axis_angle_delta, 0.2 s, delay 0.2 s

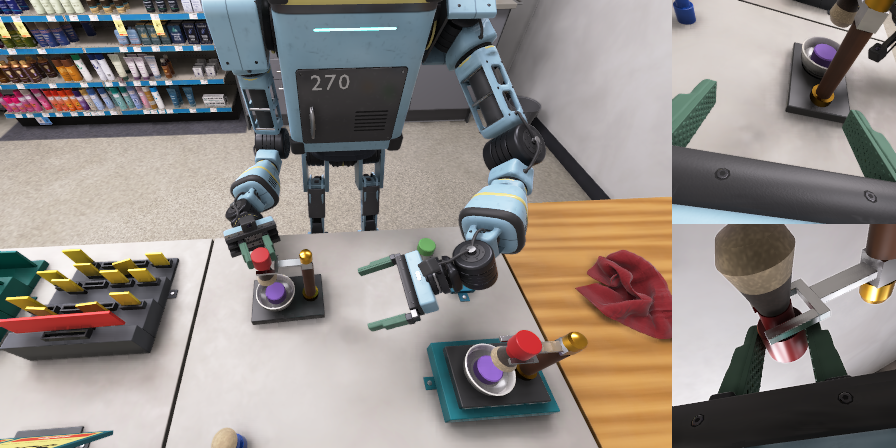R 476 -214 987, 87 34 37, -36 93 -1, 34. L 547 -2 931, 4 -91 -42, -100 -4 0, 110. Base. Camera 816 -92 1491, -64 5 -77, 7 100 0

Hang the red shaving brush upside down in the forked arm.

right position: 0.0 0.7 -0.5; gripper: 2.8
left position: 0.0 0.0 0.0
base: 0.0 0.0 0.0
